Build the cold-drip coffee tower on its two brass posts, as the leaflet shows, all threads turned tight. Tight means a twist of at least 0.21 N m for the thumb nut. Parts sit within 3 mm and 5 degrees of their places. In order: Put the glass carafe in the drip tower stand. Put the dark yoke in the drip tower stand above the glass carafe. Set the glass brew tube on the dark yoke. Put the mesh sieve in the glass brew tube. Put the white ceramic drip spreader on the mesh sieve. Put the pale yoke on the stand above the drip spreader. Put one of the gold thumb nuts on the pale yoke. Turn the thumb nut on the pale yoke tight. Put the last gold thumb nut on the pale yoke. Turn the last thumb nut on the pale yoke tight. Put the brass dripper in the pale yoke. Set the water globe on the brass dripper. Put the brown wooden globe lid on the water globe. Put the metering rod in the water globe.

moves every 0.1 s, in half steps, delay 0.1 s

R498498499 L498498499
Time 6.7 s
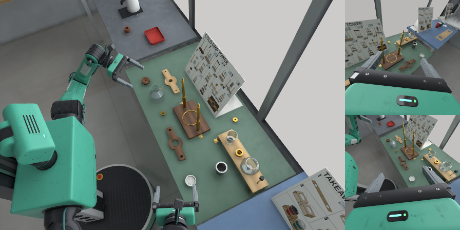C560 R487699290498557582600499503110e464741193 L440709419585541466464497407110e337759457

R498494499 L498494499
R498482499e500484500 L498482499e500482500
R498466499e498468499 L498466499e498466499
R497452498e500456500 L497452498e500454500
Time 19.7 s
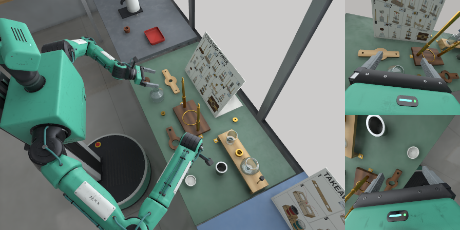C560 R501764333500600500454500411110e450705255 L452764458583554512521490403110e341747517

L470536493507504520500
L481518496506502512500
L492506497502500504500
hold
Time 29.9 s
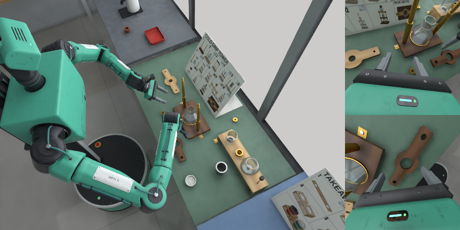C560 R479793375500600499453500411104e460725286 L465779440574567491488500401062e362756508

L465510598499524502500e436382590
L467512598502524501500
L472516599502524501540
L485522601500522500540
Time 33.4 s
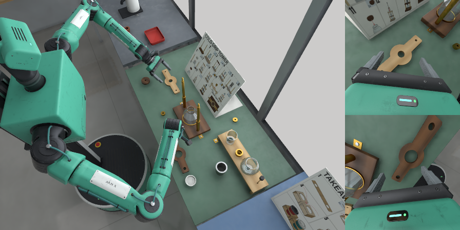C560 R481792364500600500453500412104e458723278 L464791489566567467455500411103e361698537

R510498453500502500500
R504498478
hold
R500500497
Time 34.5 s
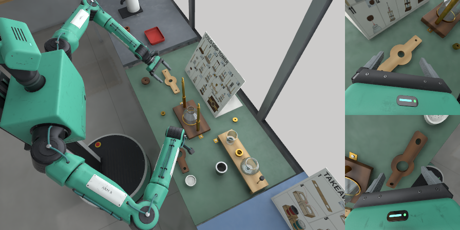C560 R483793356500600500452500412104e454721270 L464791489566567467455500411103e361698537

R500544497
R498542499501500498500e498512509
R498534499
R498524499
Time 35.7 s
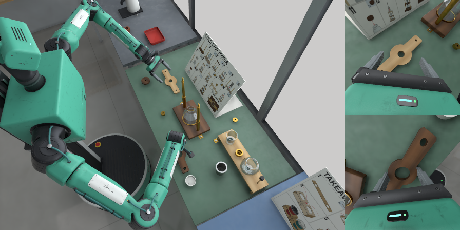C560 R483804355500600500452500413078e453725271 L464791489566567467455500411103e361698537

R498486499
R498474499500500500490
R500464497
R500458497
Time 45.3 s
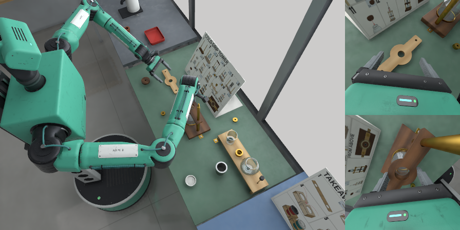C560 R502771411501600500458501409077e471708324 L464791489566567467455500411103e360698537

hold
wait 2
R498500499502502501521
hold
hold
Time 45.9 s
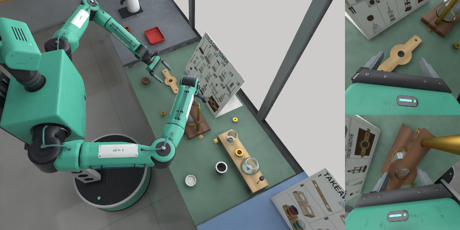C560 R502771411501600500458501409088e470708324 L464791489566567467455500411103e360698537

hold
R500484497e504484505
R500462497e506474505
R500436497
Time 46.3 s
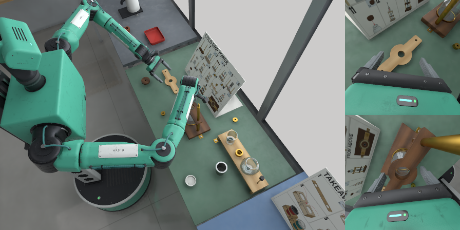C560 R502771411500600501457501410098e471707324 L464791489566567467455500411103e360698537

R498420496
R499408494498500499500
R499406492498500499500
R501410481500494493500
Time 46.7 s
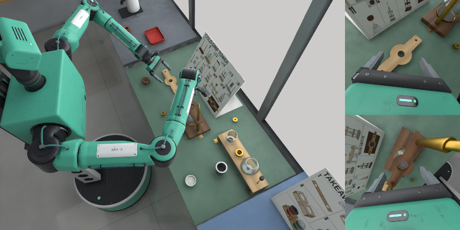C560 R502755411501600501457501410098e472699323 L464791489566567467455500411103e360698538

R506420462500484483500
R510430446499478474500e504452444
R514440438499476472500
R520450440501476471500
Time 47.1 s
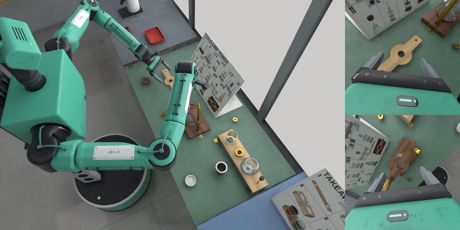C560 R504738404512599501466505406098e473690314 L464791489566567467455500411103e360698538

R528460441501476471500
R540470440499474472500
R550480442499474472500
R562494444500474470500
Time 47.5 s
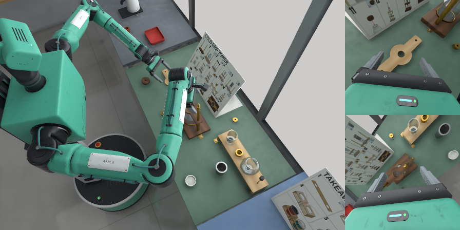C560 R510729392533594505486510402098e472684299 L464791489566567467455500411103e360698538

R572506446501474471500
R575520449501476471484
R573534452500476470500
R567552460500476470500e482532454
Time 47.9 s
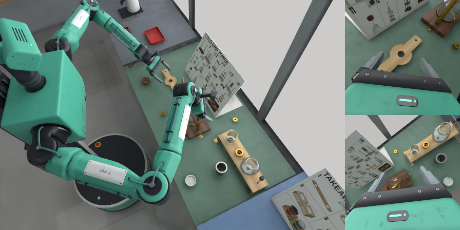C560 R525730380550586513507511401088e469686285 L464791489566567467455500411103e360698538

R559570467501476471500e483538463
R551582471503478472500e483552470
R546592474502478474500e484560478
R543590479501480476500
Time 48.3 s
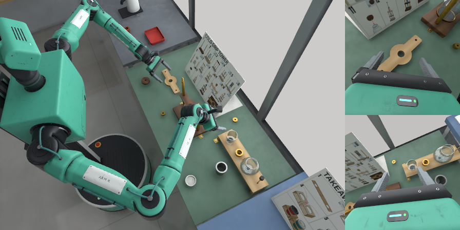C560 R538744373564574523526507404082e465694277 L463791489566568467455500411103e360698537

R539588481502482477500
R532574484503484480500
R522552487501488486500
R512528494502494491500
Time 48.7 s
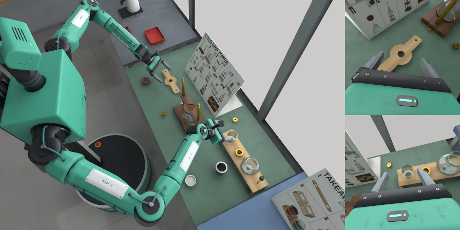C560 R547762369571563532539502408082e462706274 L464791489566568467455500411103e360698537

R504512498
hold
hold
hold
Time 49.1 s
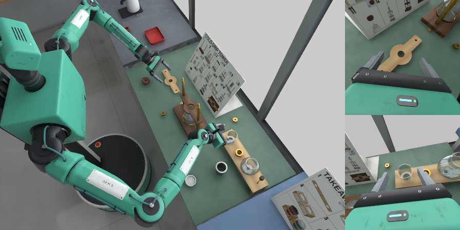C560 R549766368573560534542501409082e461708274 L464791489566567467455500411103e360698537

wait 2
R511510498
R524524501498498499500
R525534503
R518534503
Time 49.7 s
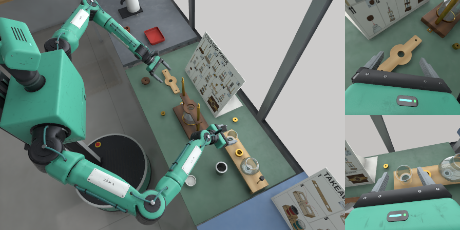C560 R552770368573560534543500410082e462709276 L463791489566567467455500411103e360698537

R512534504
R509530504
R509530504
R509532504
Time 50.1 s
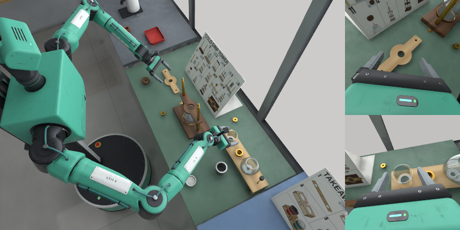C560 R555777369573560534543500410082e462713280 L464791489566567467455500411103e360698537

R508528503
R507522500
R502512501
R498504499
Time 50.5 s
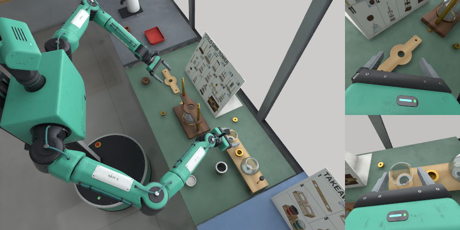C560 R557783370573560534543500410082e463717284 L464791489566567467455500411103e360698537

hold
R500498497501500498465
hold
hold
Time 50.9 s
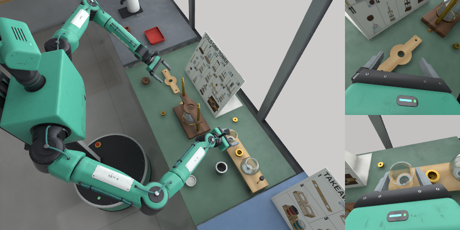C560 R557783370573559535543500410061e462717284 L463791489566567467455500411103e360698537

hold
hold
R498488499
R498476499
R497468498
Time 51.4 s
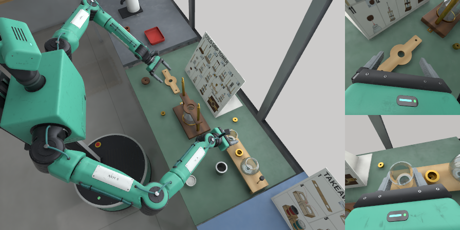C560 R558782370573559535543500410057e462717284 L464791489566567467455500411103e360698537

R497466498
R498460499
R500454497
R497460498
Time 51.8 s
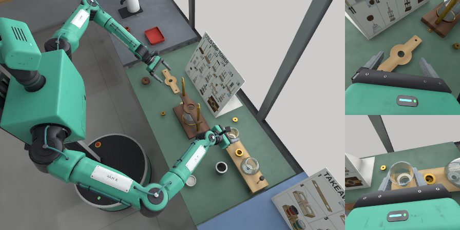C560 R557775370573559535543500410057e463713282 L464791489566567467455500411103e360698537

R498468499
R498484499
hold
hold
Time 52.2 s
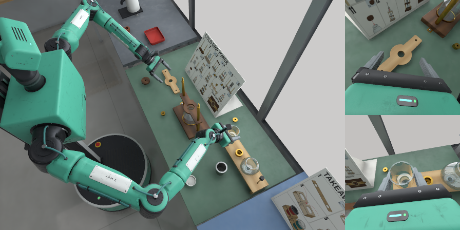C560 R557770370573559535543500410057e464709281 L464791489566567467455500411103e360698537

hold
R478490499
R456482500
R433476500500498500500
R419472502
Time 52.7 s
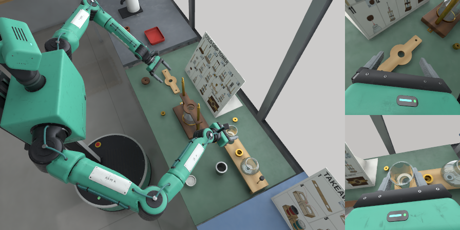C560 R553768370573559535543500410057e463709278 L464791489566567467455500411103e360698537

R406468503
R400466503502498501500
R396466503
R396466503
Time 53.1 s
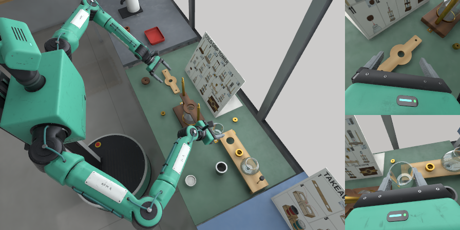C560 R535762371573559535544500410057e459708269 L464791489566567467455500411103e360698537

R396466503
R395466504
R396466506500498500500
R400466513
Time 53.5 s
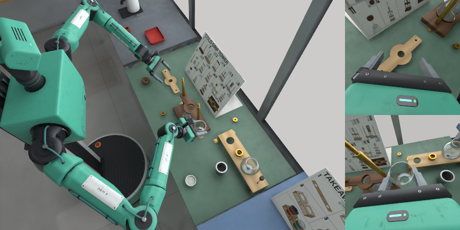C560 R513755372572559536544500410057e455708263 L464791489566567467455500411103e361698537

R407466531502498501500
R418466554502498501500
R439470576500496500500
R458472591e549500596
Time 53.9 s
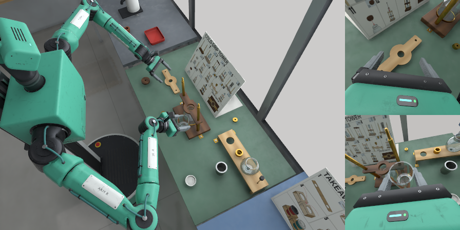C560 R494748379571559537546501411057e457709267 L463791489566567467455500411103e361698537

R476476597500498500500
R492480591500498500500
R516488576
R536494559502498501500
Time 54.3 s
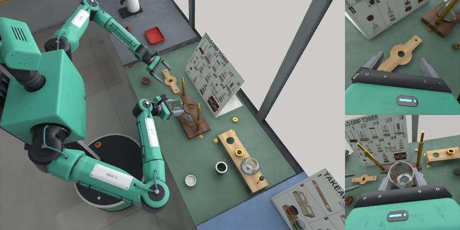C560 R489743399571559538547501412057e466709287 L464791489566567467455500411103e361698537

R551498542
R555500530
R552504524
R544508518
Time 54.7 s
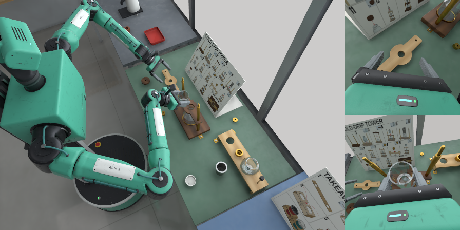C560 R498743410570560539548501412057e469708296 L464791489566568467455500411103e360698537

R527512510
R510514503
R501514498
R498512496
